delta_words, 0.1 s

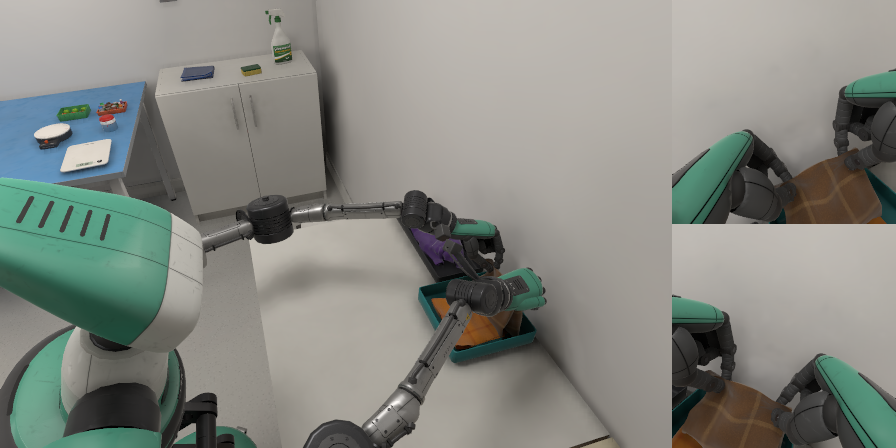R 327 679 592, 22 89 40, 92 -33 23, 0, tips 16 40 124, 17 55 125, 7 45 63, -10 44 56, -22 42 51. L 307 680 679, 38 89 -26, -92 33 -22, 0, tips 16 -41 123, 17 -55 124, 7 -45 63, -10 -43 56, -22 -42 51. Base. Camera 802, -3 63 78, 100 5 0

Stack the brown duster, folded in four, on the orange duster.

R left 14 down 12 near 2 ccw 1t501512496i502489496m500500500r500499501l500500499 L left 15 down 11 near 3 tipaway 0t502476489i504523489m500501501r500500500l500500500 B500500500
